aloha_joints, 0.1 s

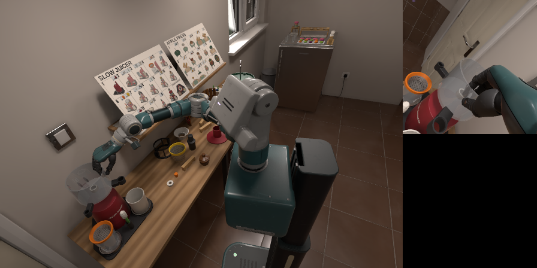R joints 88 44 -80 97 84 -43 3, 626 -18 1064, 25 22 -94, 59 74 33, 0, tips 17 43 124, 23 57 125, 3 53 125, -13 55 121, -26 63 109. Torso joints 668. Base. Camera 47 386 1661, 26 -73 -63, -96 -25 -12
[1.542, 0.768, -1.394, 1.699, 1.461, -0.745, 0.057, 0.00, 0.017, 0.043, 0.124, 0.023, 0.057, 0.125, 0.003, 0.053, 0.125, -0.013, 0.055, 0.121, -0.026, 0.063, 0.109, 0.668, 0.000, 0.000, 0.000]

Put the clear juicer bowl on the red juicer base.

[1.527, 0.772, -1.393, 1.700, 1.466, -0.733, 0.044, 0.00, 0.014, 0.077, 0.104, 0.019, 0.034, 0.114, 0.005, 0.041, 0.118, -0.012, 0.051, 0.119, -0.027, 0.062, 0.109, 0.669, 0.000, 0.000, 0.000]
